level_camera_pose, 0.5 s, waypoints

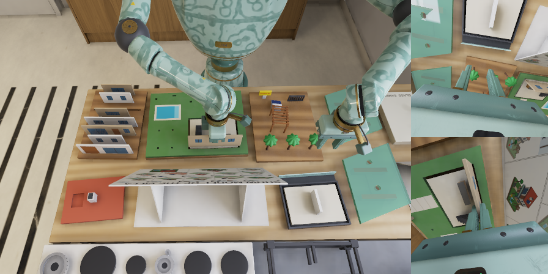R 19 791 445, -3 100 0, 3 1 -100, 5. L 342 707 374, 0 100 0, -100 0 2, 36. Base. Camera 878, -1 87 49, 100 2 0
R505698361497600500503501400005 L585677343500600500400500502036 B500500500

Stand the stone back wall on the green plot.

R504699361496600500503500400000
